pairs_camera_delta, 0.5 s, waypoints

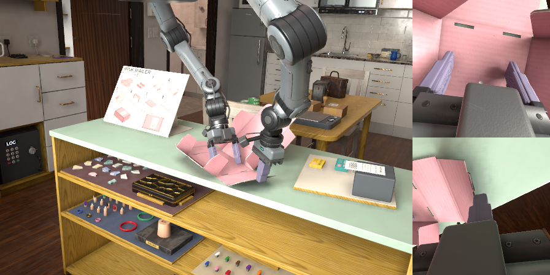R 173 124 1165, -13 88 47, 44 47 -76, 0. L 75 90 1348, 19 97 -15, -89 11 -45, 85. Base. Camera 509, 4 -95 -30

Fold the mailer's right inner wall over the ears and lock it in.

R: position x=+6 y=+3 z=-12 rotation rx=+12.1 ry=-1.5 rz=+6.1 | L: position x=-1 y=-3 z=+2 rotation rx=+0.2 ry=-0.1 rz=+0.1 grip=+1 | base forward=+0 left=+0 turn_left=+0.0
